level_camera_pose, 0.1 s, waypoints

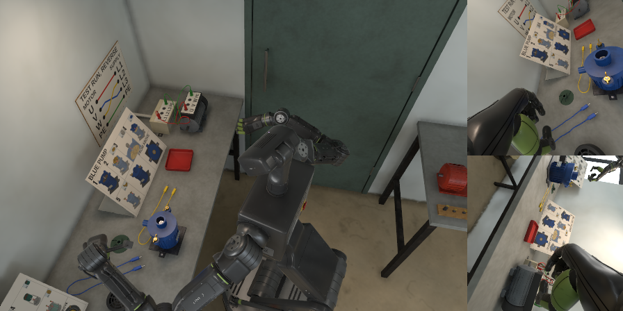R -5 1255 1138, -60 48 64, -73 0 -69, 8, tips 17 31 106, 18 64 108, 7 43 74, -10 41 66, -22 39 59. L -477 1166 459, -7 99 -9, 40 -5 -92, 10, tips 17 -29 106, 18 -65 108, 6 -43 75, -10 -40 66, -21 -39 60. Base. Camera 2220, -2 80 61, 100 3 0
R499814535440548564427500431008t500500500i500500500m500500500r500500500l500500500 L381792365493599491540495408010t500500500i500500500m500500500r500500500l500500500 B500500500

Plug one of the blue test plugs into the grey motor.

R498814534440547565427501432007t499500500r500500498 L377809366512599501533497406010r500500499l499500499
